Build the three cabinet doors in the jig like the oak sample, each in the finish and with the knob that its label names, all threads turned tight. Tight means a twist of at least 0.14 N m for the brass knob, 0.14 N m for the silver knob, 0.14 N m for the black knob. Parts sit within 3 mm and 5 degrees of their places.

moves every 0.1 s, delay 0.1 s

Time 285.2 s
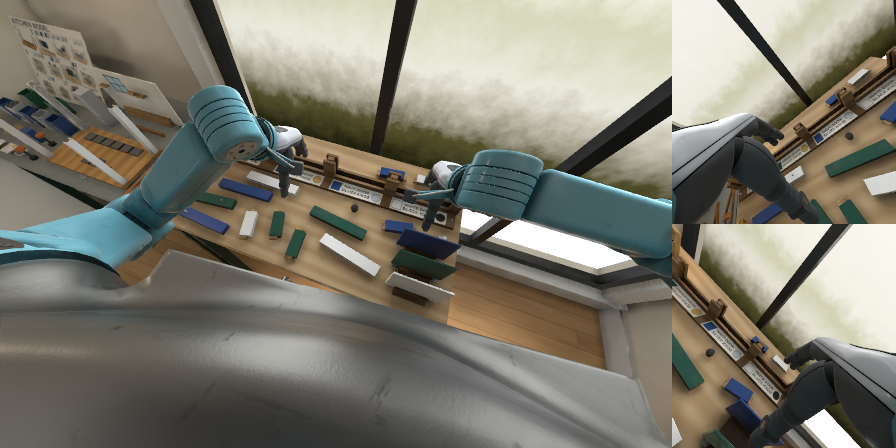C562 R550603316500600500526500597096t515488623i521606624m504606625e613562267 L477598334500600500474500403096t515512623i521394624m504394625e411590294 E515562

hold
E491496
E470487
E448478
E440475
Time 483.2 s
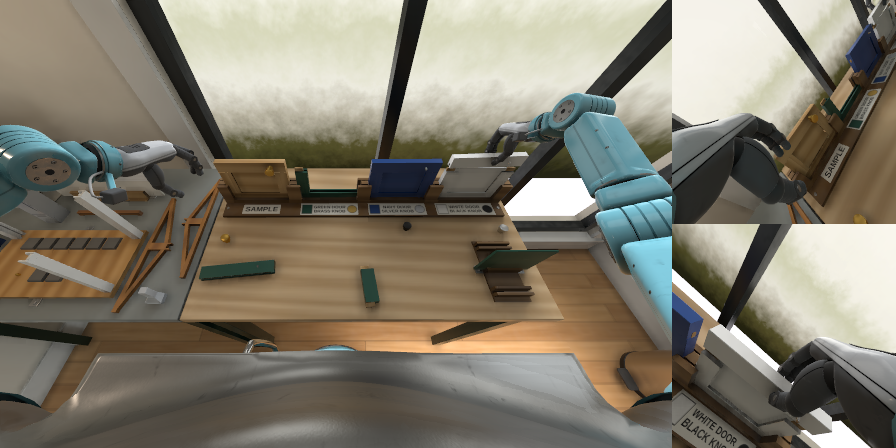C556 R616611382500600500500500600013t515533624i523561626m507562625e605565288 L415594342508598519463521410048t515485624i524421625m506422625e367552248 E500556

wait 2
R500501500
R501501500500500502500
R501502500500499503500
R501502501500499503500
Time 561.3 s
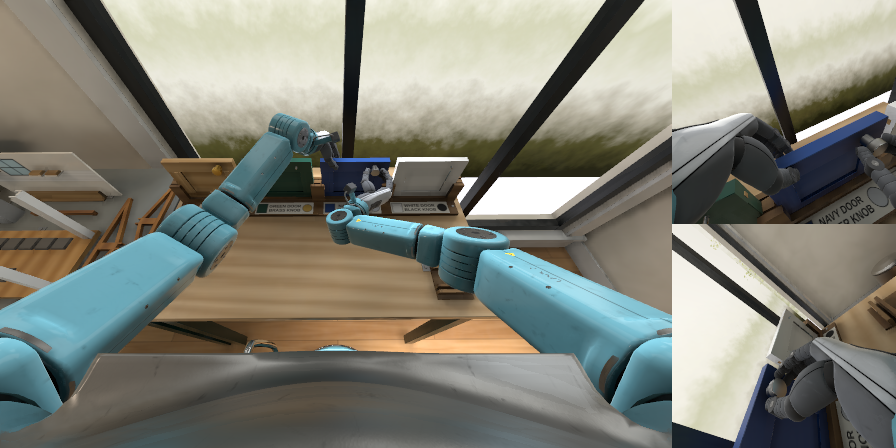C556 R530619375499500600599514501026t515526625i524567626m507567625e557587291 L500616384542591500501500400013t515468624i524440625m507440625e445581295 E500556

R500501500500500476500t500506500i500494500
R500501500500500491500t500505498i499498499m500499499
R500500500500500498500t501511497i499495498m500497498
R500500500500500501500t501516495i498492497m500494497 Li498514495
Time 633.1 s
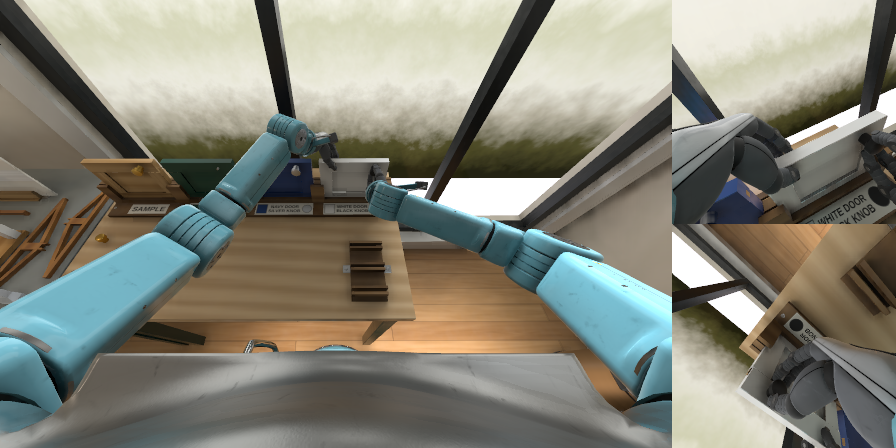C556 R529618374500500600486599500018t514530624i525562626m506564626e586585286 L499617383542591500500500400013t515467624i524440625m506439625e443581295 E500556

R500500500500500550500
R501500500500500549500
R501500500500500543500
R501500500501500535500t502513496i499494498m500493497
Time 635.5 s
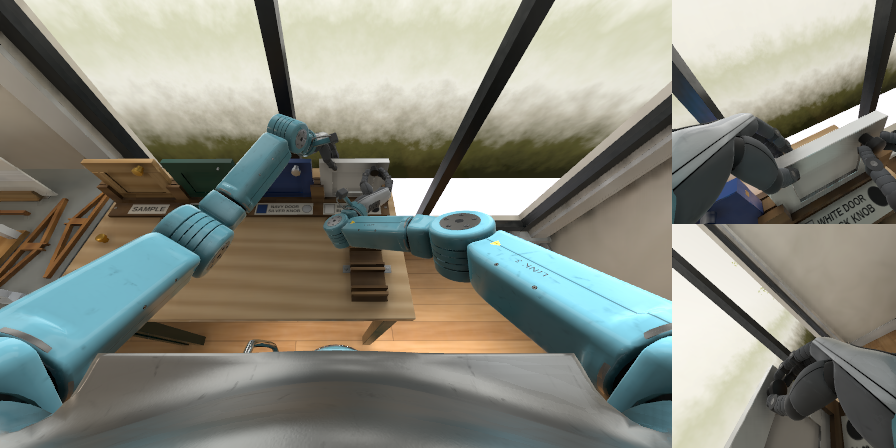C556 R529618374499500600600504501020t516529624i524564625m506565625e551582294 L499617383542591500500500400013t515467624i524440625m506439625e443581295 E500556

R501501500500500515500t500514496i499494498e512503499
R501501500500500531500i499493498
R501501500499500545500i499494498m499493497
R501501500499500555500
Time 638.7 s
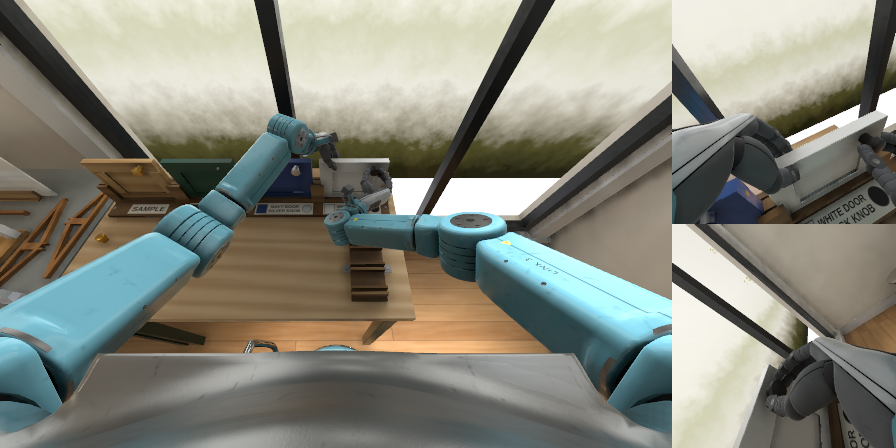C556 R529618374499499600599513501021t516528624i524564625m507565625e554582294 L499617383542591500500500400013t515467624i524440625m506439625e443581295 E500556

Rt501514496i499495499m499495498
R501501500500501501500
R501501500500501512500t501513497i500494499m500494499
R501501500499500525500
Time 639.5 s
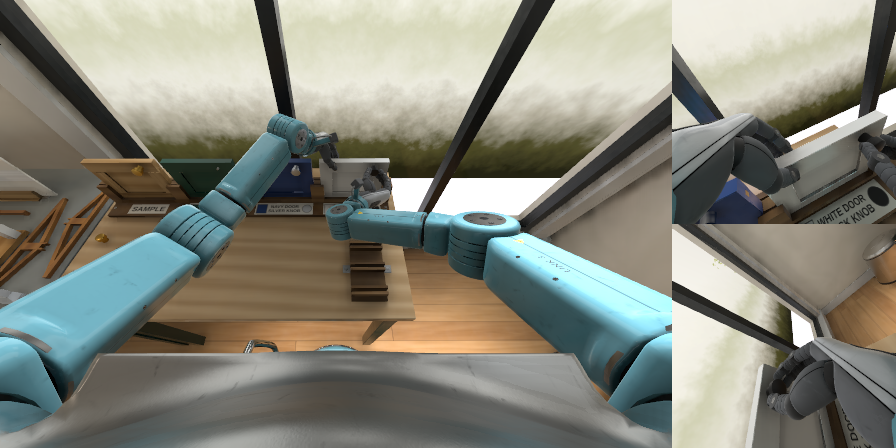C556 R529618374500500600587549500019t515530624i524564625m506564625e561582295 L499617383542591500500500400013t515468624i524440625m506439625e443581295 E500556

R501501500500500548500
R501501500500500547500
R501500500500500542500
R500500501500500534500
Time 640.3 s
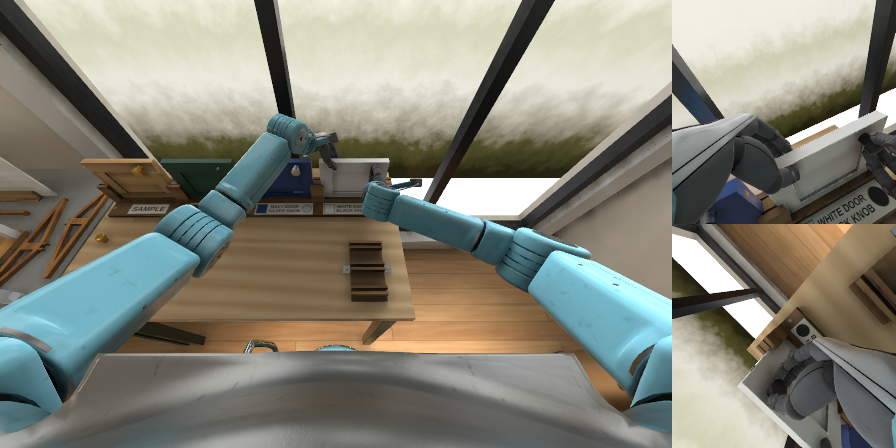C556 R529618374501499600506600501019t515530624i524564625m506564625e582585288 L499617383542591500500500400013t515467624i524440625m506439625e443581295 E500556

R500501500500499528500
R501501500500500540500
R500501501499500547500
R500501500500500550500
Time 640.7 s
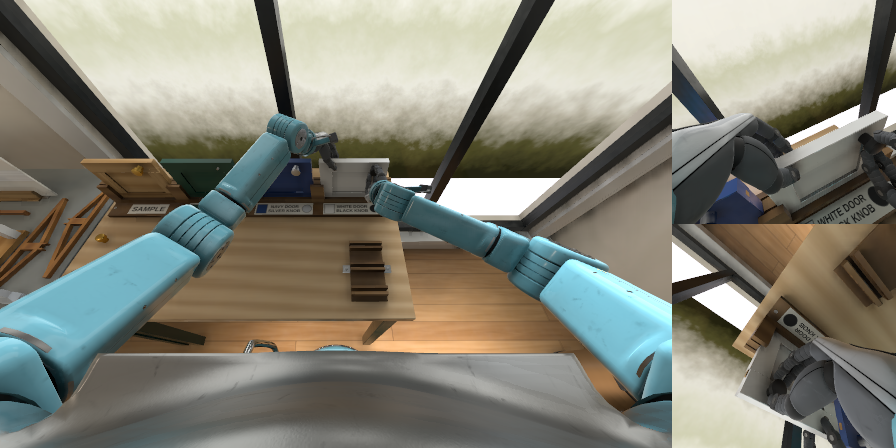C556 R529618374500499600471596501019t515530624i524564625m506564625e588587283 L499617383542591500500500400013t515467624i524440625m506439625e443581295 E500556

R500501500500500549500
R500500500500500544500
R500500500500500535500t502511497i499496499
R500500500501500520500t501503499i500498499m500498499
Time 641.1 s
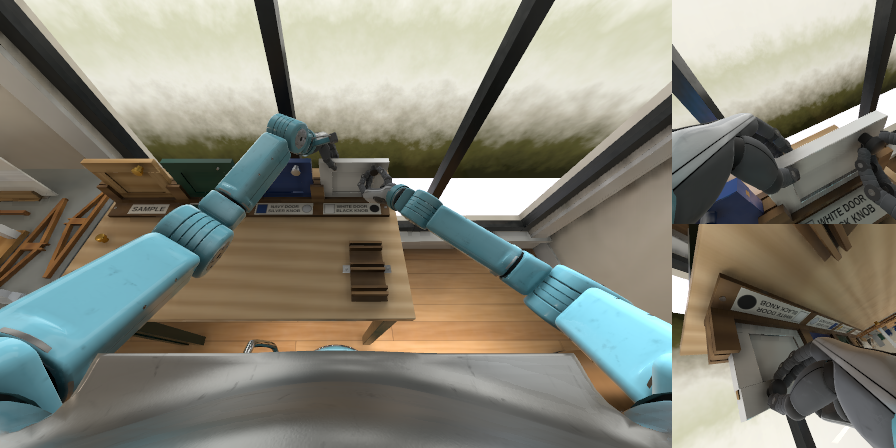C556 R529618374501500600417555500018t515530624i524564625m506565625e594593273 L499617383542591500500500400013t515467624i524440625m506439625e443581295 E500556

R500500500501500504500t500499500i500501500m500501500
R500500501500500485500t500498500i500501500m500501500
R500500501500500468500t500498500i500502500m500502500
R500500500500500455500t500498500i500502500m500502500e497483524
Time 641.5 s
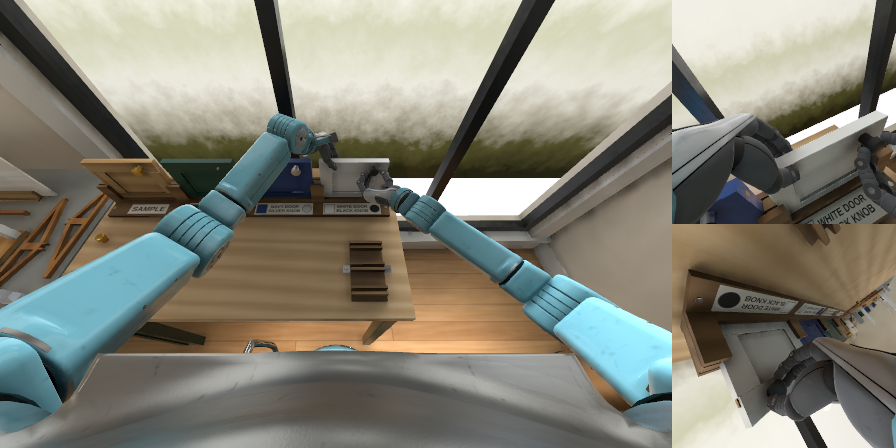C556 R529618374501500600412548501022t515529624i524565625m506566625e593594271 L499617383542591500500500400013t515467624i524440625m506439625e443581295 E500556

R500500500500500446500m500502500
R499500500500500443500
R500500501500500442500t500498500
R500500500499500442500i500501500
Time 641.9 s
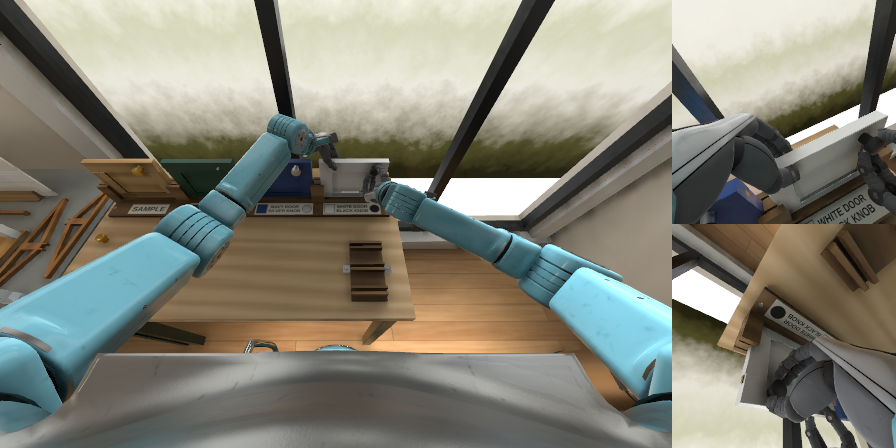C556 R529619374500499600467594501025t515527624i524567625m506568625e590587283 L499617383542591500500500400013t515467624i524440625m506439625e443581295 E500556

R499500500500501442500
R499501500500501442500m500501500
R499501500500501442500
R499500500500501442500i500501500
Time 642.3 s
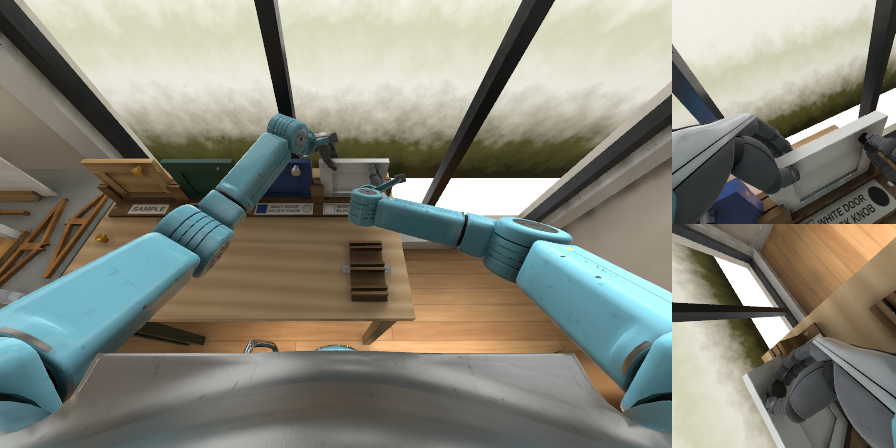C556 R529619374499499600548588501027t515526624i524568625m506568625e574582293 L499617383542591500500500400013t515467624i524440625m506439625e443581295 E500556

R499500500500500444500t500501500i500499500m500498500
R500500501500500451500t500507500i500493500m500492500
R500500500500501460500t500501500i500499500m500500501
R500500500500501476500t501505499i499499500m500499499
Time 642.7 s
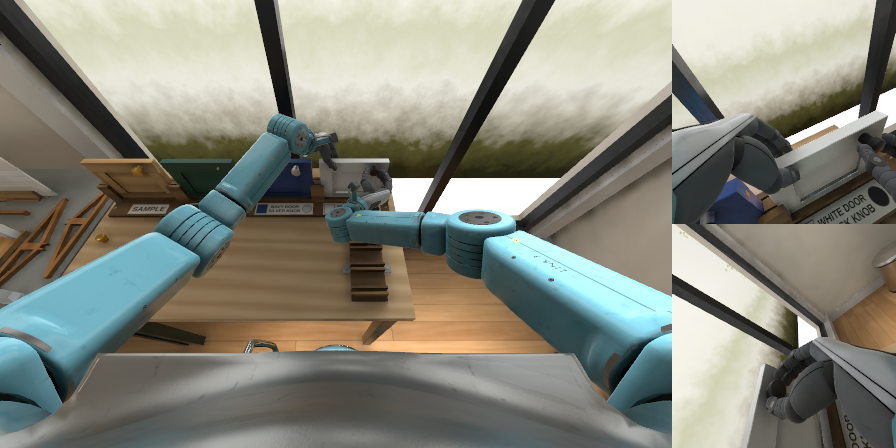C556 R529619374499500600596526501025t515527624i524567625m506567625e556582295 L499617383542591500500500400013t515467624i524440625m506439625e443581295 E500556

R500501500500500491500t501510497i499499499m500498498
R501501500500500498500t501514496i499496498m500494497
R501501500500500501500i499496499 Lt503473489i496517494m500512495
R501501500500500515500t501513497i499495499m500495498
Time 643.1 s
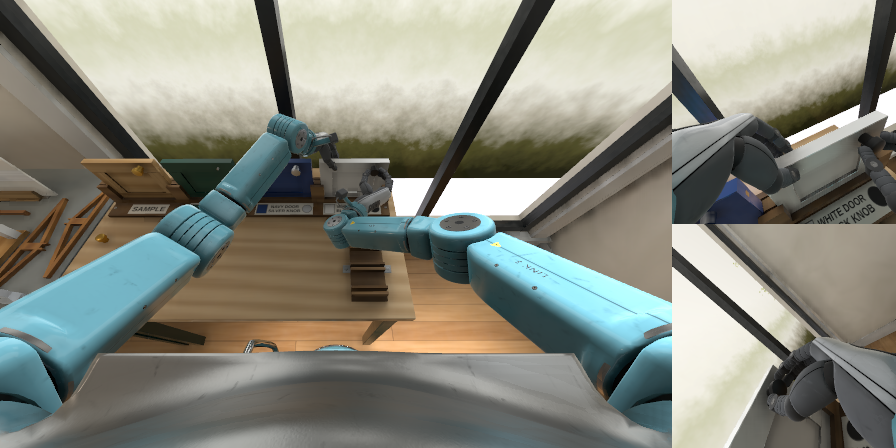C556 R529618374499499600600504501020t516530623i524565624m506565624e552583294 L499617383542591500500500400013t515468624i524440625m506439625e443581295 E500556

R501501500499500532500
R501501500499500546500m499494498 Li498515494m499511496
R501501500500500554500
R501501500500500559500
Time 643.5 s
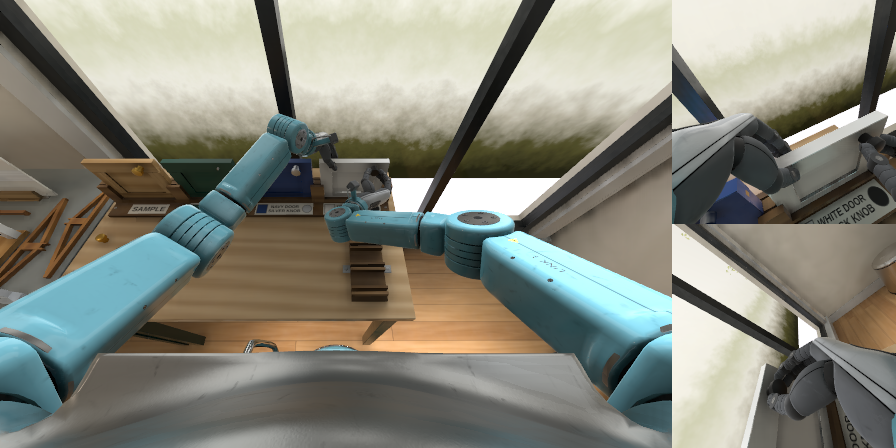C556 R529618374499500600591542501019t516530624i523564624m507565624e559582295 L499617383542591500500500400013t516468624i522440625m508439625e443581295 E500556

R501501501500500560500m500495499
R501501501499500560500
R500501500499500560500
R500501500500500559500
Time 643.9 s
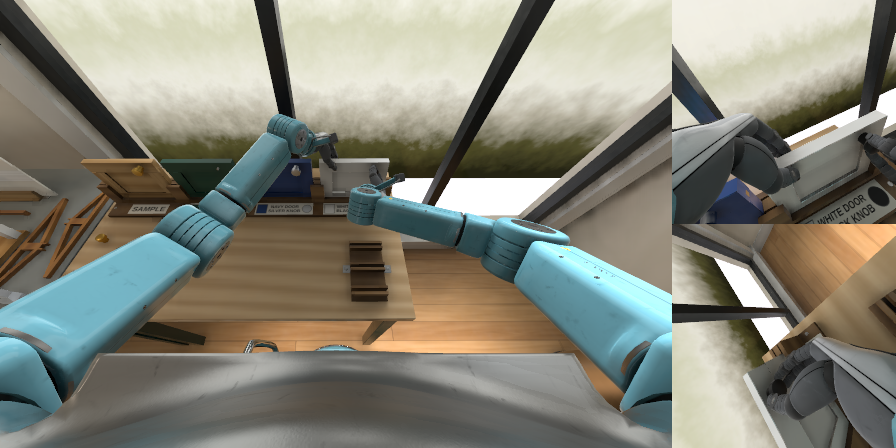C556 R529618374500500600529596500019t516530624i523564624m506564624e578584291 L499617383542591500500500400013t516467624i522440625m508439625e443581295 E500556

R500501500500500559500
R500501500500499560500
R500501500500499559500
R500500500500500552500
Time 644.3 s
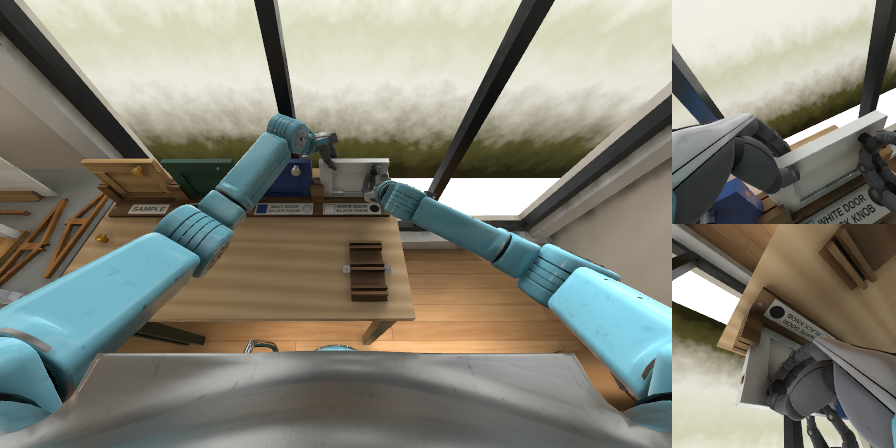C556 R529619374501500600447585500019t515530624i523564624m506564624e592589280 L499617383542591500500500400013t516467624i522440625m508439625e443581295 E500556

R500500500500500542500t500510497i500497499m500496498
R500500500501500524500t500503499i500499499m500499499
R500500500501500505500t500499500i500501500m500501500
R500500500500500485500t501498500
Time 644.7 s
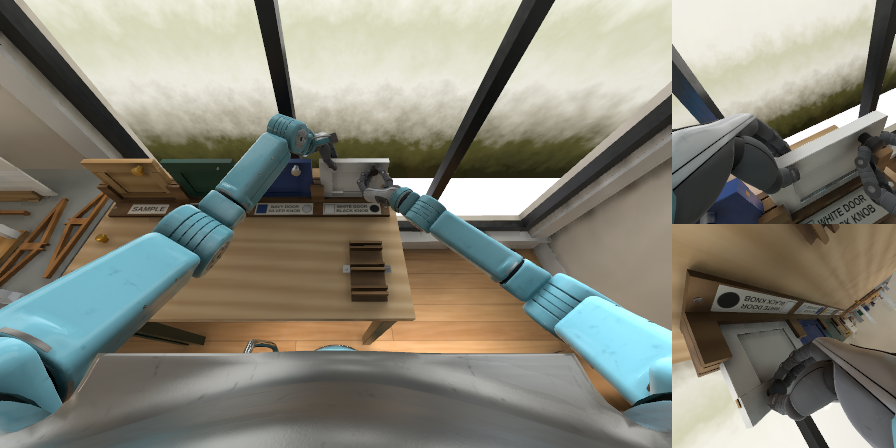C556 R529619374501500600409541500019t515530624i524564624m506565624e593595270 L499617383542591500500500400013t516467624i522440625m508439625e443581295 E500556

R500500500500499469500t501498500i500502500m500501500 Lt502473489i499515494m498512494
R499500500500500455500t500498500m500502500e497484524
R500500500500500446500
R499500500500500443500m500501500
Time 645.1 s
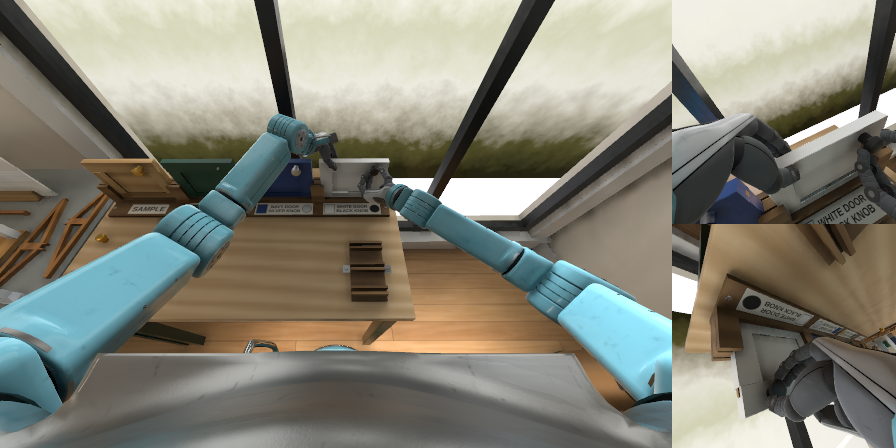C556 R529619374500500600431573501024t516528624i524566624m506566625e594590276 L499617383542591500500500400013t515467624i522440625m507439625e443581295 E500556

R500500501500500442500i500499500
R500501501500501442500t500499500i500500501m500501500
R500500500500501442500
R499500500500501442500t500499500i500501500
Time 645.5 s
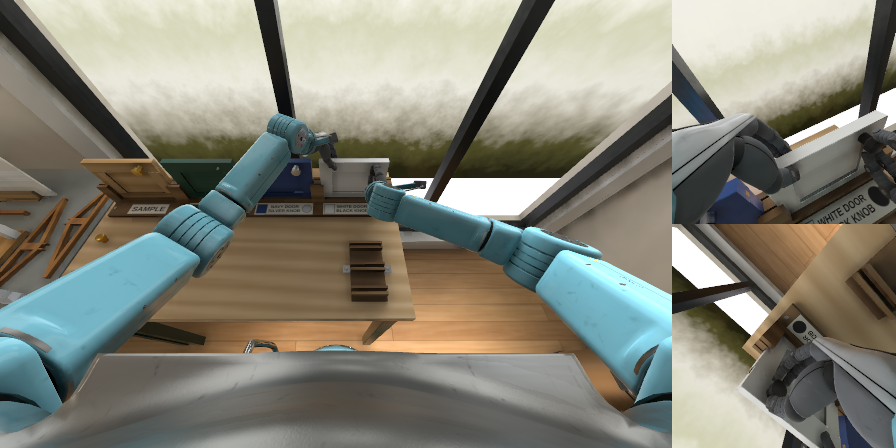C556 R529619374500499600508600501025t515527624i524566625m506568625e583584289 L499617383542591500500500400013t515467624i522440625m507439625e443581295 E500556

R499500500500500442500i500501500
R499501500500500442500
R499501500500501443500t500501501i500499501m500499501
R499500500500501450500t500507501i500493501m500493501
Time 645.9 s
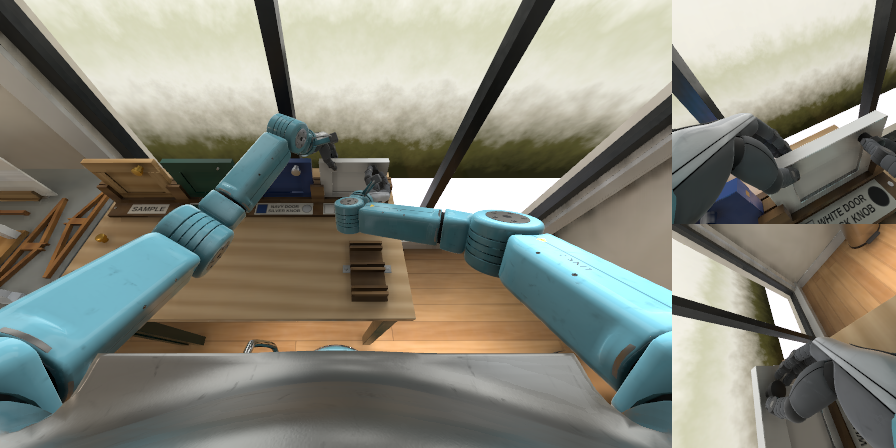C556 R529619374499499600580560501027t515526624i524568625m506568625e565581295 L499617383542591500500500400013t515467624i522440625m507439625e443581295 E500556

R500499500500501461500t500501500i500499500m501500500
R500500500500500477500t500507498i500496499m500497499
R500501500500500490500t500512496i499496498m500496498
Rt501516496i499493498m500493498
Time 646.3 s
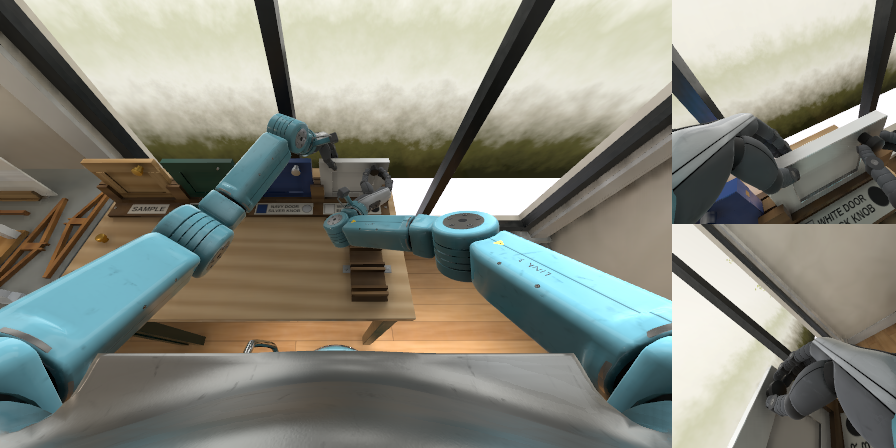C556 R529618374499499600600506501022t516528624i524565625m506566625e552582294 L499617383542591500500500400013t515467624i522440625m507439625e443581295 E500556

R501501500500500501500m500494498
R501501500500500512500i499493498m500494498
R501501500499500525500t500514496
R501501500499500537500
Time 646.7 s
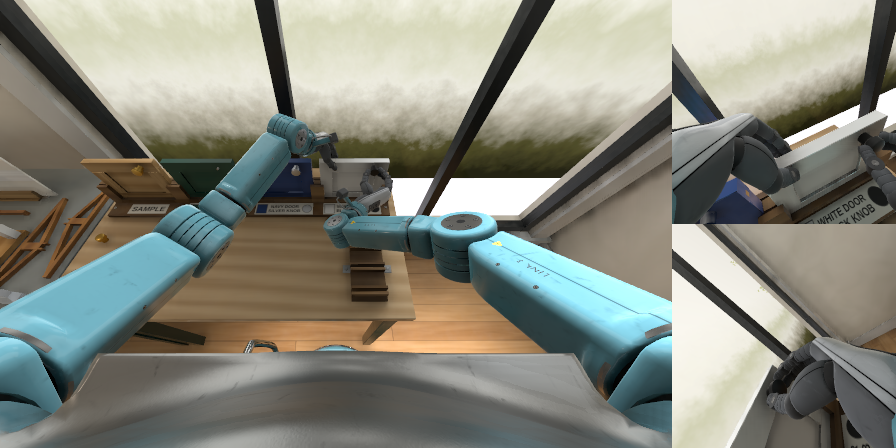C556 R529618374499499600599510501018t516530624i524563625m507565625e553582294 L499617383542591500500500400013t515468624i522440625m507439625e443581295 E500556

R501501500500500544500
R501501501500500547500 Lt501473489i499514495
R500501501500500547500
R500501500499500548500
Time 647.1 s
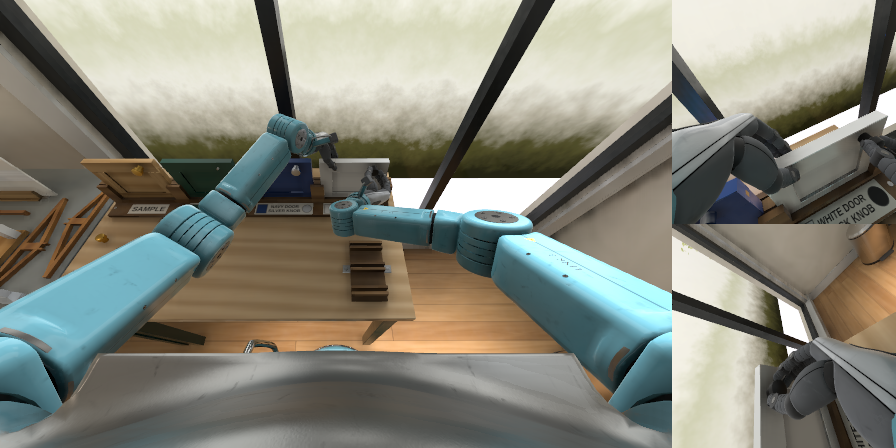C556 R529618374500499600577564501018t515530624i524563625m507564625e565581295 L499617383542591500500500400013t515468624i522440625m507439625e443581295 E500556

R500501500499500547500
R500501500500500541500
R500501500500500533500
R500500500500499520500
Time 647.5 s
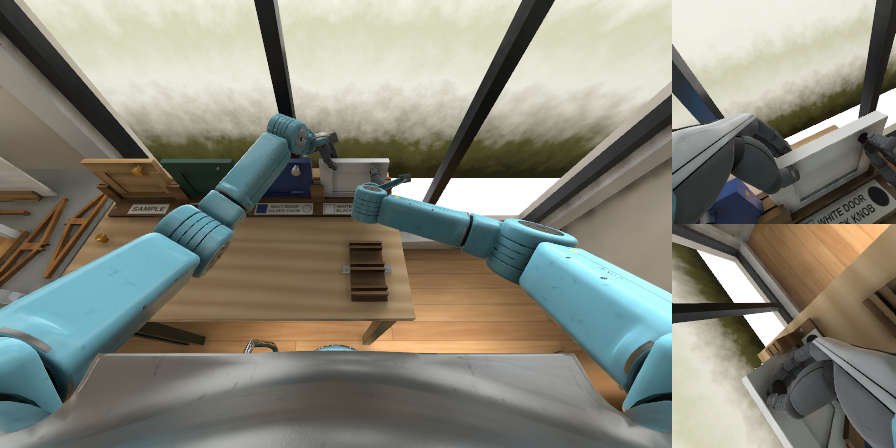C556 R529618374501499600523597500018t515530624i524563625m507565625e579583291 L499617383542591500500500400013t515467624i523440625m507439625e443581295 E500556

hold
hold
Rt503514495m499493497
hold
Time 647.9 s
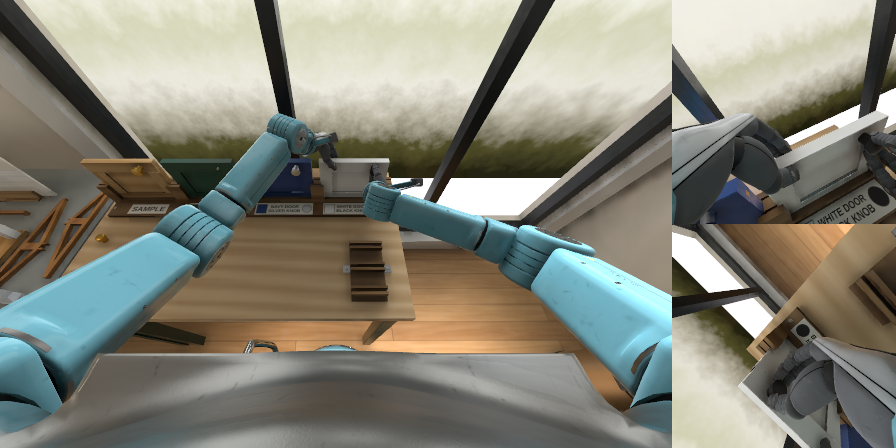C556 R529618374500500600506600500018t515530624i524563625m507565625e583584288 L499617383542591500500500400013t515467624i523440625m507439625e443581295 E500556

R500501501500500508500
R500501501500500523500
R500501501500500534500
R500500500500500537500
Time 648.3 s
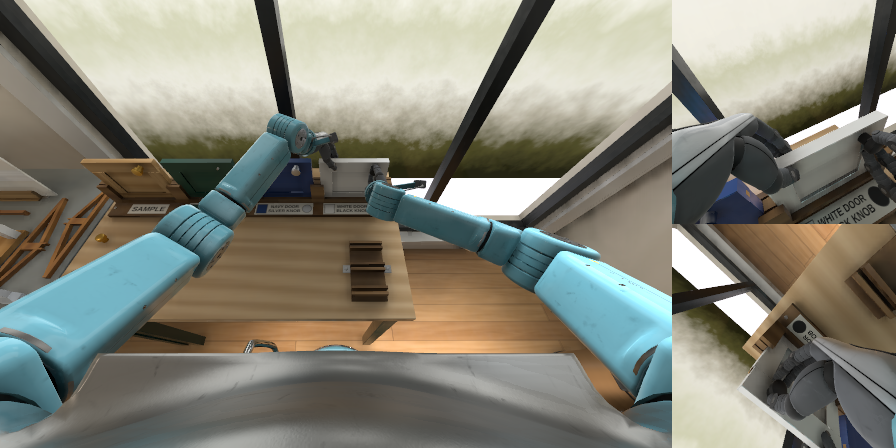C556 R529618374500499600491600501018t516530624i524563625m506564624e586585287 L499617383542591500500500400013t515467624i523440625m507439625e443581295 E500556

R500500500500500529500
R500500501500500515500
hold
R499500500t506514497
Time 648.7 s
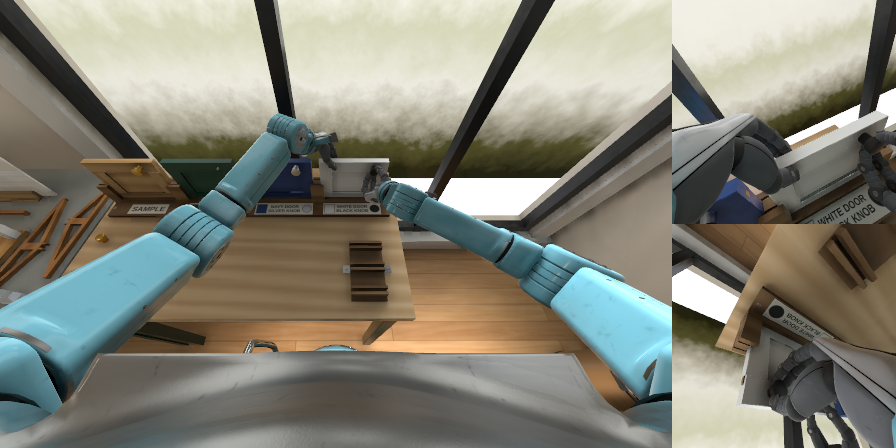C556 R530618374501500600453588501018t512531623i524562625m506565625e591588281 L499616383542591500500500400013t515467624i523440625m507439625e443581295 E500556

hold
Rt505511498i499496499m500494498
Rt502504499i500499500m500498500
Rt500500499i500501500m500501500
Rt500499500i500501500m500501500
Rt500498500i500502500m500502500
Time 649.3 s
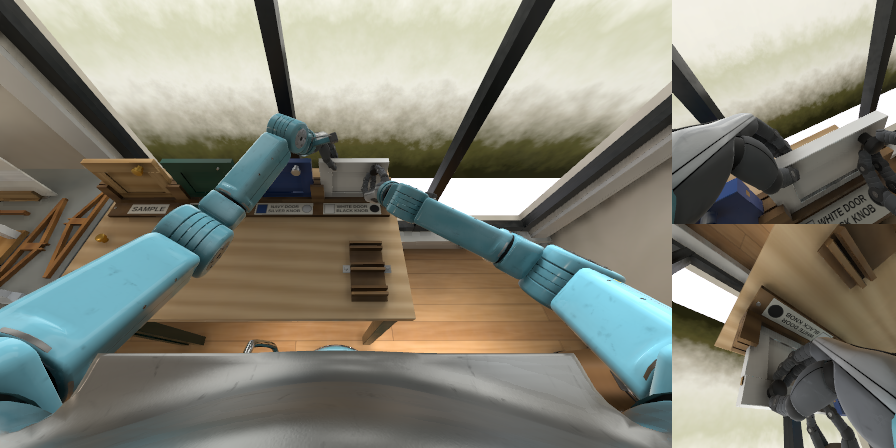C556 R529618374501500600453588501020t512529624i525563625m506566625e591588281 L499617383542591500500500400013t515467624i523440625m507439625e443581295 E500556

R500500501t500498500i500502500m500502500
Rm500502500
Rm500500499
R500500500500500498500i500501500
R500500500500500487500t502499500i499502500m500501500
R500500500500500474500t502498500i499502500
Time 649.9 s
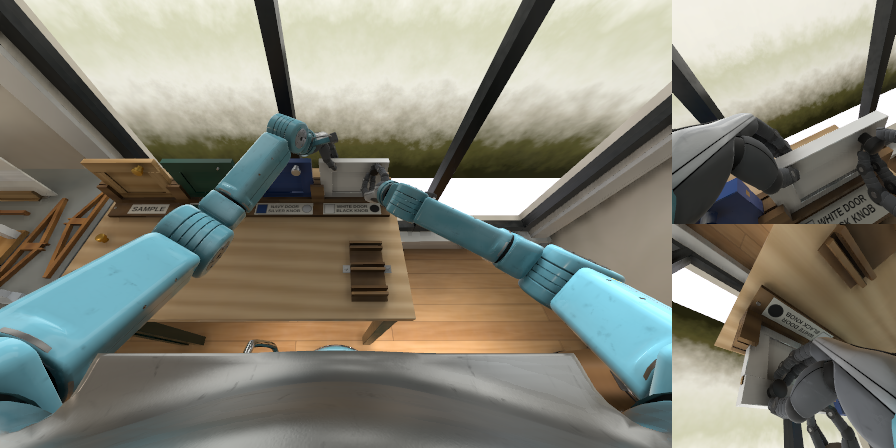C556 R529618374501500600454589501024t512527624i525566625m506567624e591588281 L499617383542591500500500400013t515467624i523440625m507439625e443581295 E500556

R500500501500500463500t502498501i499502500
R500501500500500456500
R500500500500500453500
R500500500500501454500t501500500
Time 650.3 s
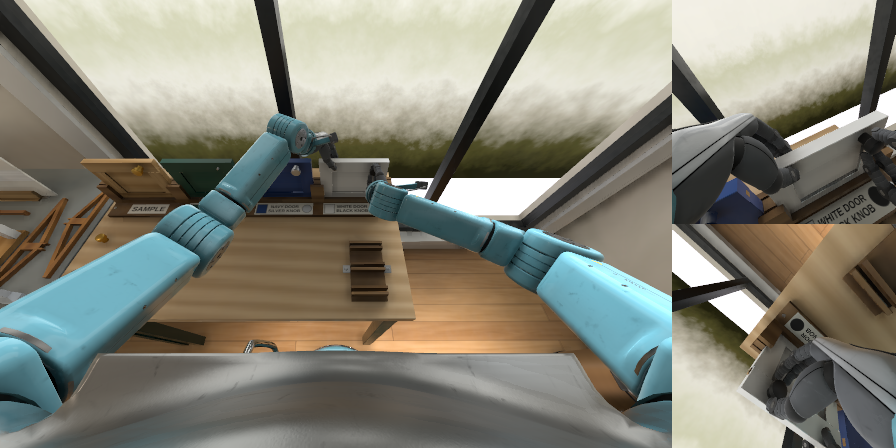C556 R529619374500499600501600501028t514525624i524568625m506569625e584584288 L499617383542591500500500400013t515467624i523440625m507439625e443581295 E500556

R500500501500501459500
R499500500500500467500t501504500i500498501m500498501
R500499500500500481500t500505500i500493500m500493500
R500500500t500505500i500490500m500490500
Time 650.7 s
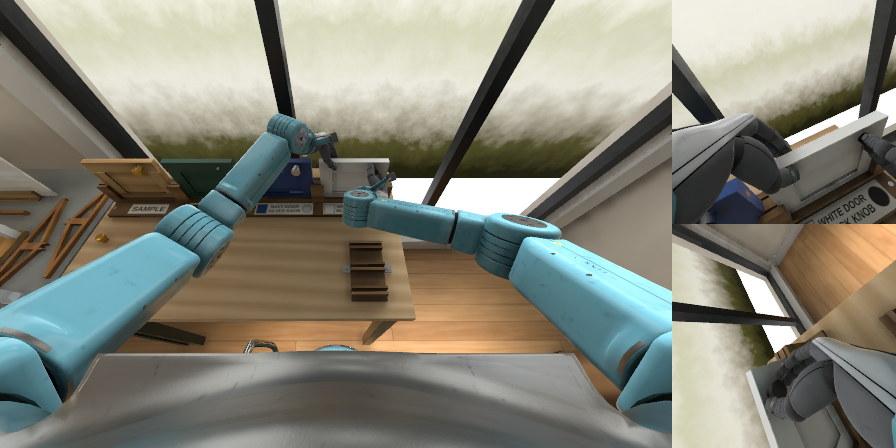C556 R529618374499499600557582501028t515526624i523568625m506569625e571582294 L499617383542591500500500400013t515467624i523440625m507439625e443581295 E500556

Rt500505500i500493500m500495500
Rt501507498i500497499m500497499
Rt503524492i498491496m500491495
Rt505537483i497484492m499484491
Rt505540480i497481492m499481490
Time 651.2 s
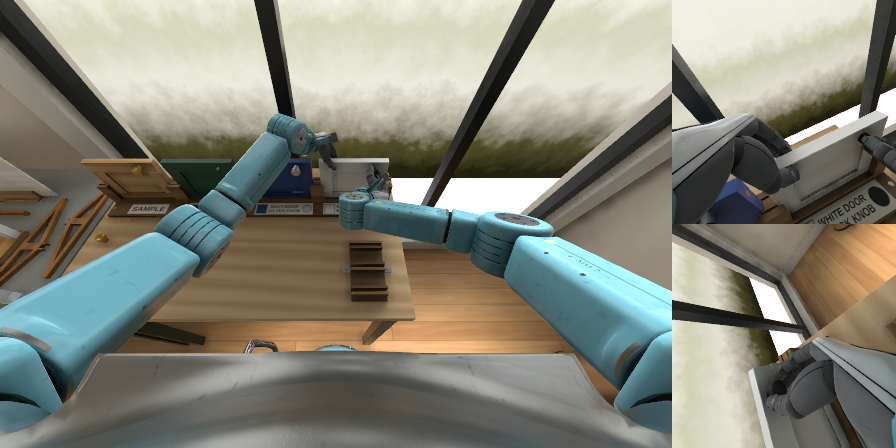C556 R529618374500499600562579501019t515529624i524562626m506564625e570581294 L499617383542591500500500400013t515467624i523440625m507439625e443581295 E500556

R500501500500500502500t505540480i497480492m499480490
R500501500500500515500 Li499514495m498513494
R501501500499500530500
R501501500499500537500
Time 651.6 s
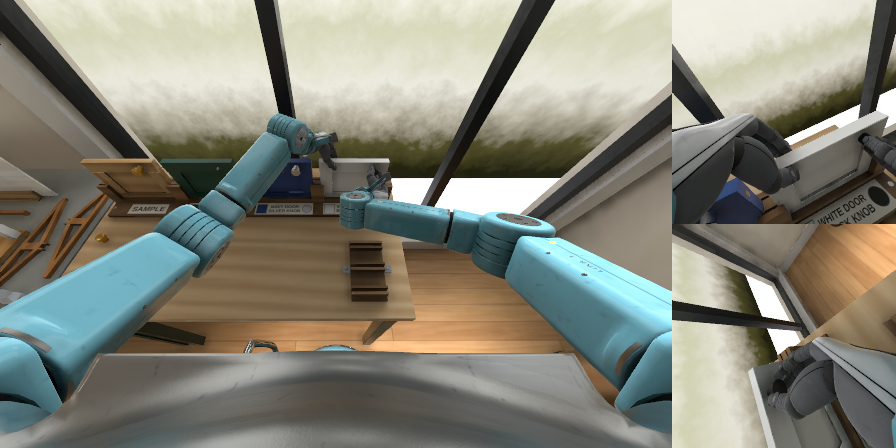C556 R529618374500499600555583501016t514531624i525562625m506563625e572582294 L499617383542591500500500400013t515467624i523440625m507439625e443581295 E500556

R500501500500500536500
R499501501500500524500t511538481i496483493
Rt514537482i496485493
Rt515536483i496486494
